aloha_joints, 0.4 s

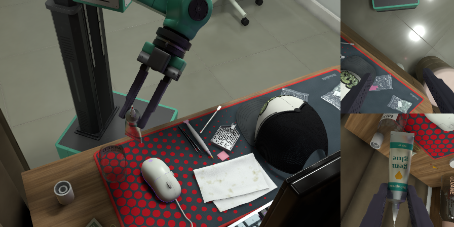R joints 1 131 -10 132 88 -96 130, 314 -487 965, -21 -71 -67, 98 -12 -18, 29. L joints 131 5 -103 69 131 -98 62, 468 -16 1059, 0 0 -100, 0 100 0, 80. Torso joints 650. Camera 507 -878 1469, -19 63 -75, 94 33 4
[2.285, 0.095, -1.789, 1.204, 2.280, -1.709, 1.079, 1.00, 0.021, 2.289, -0.182, 2.310, 1.528, -1.675, 2.266, 0.37, 0.650]

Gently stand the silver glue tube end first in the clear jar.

[2.284, 0.095, -1.789, 1.204, 2.280, -1.709, 1.079, 1.00, -0.159, 2.334, -0.144, 2.239, 1.582, -1.809, 2.409, 0.35, 0.650]
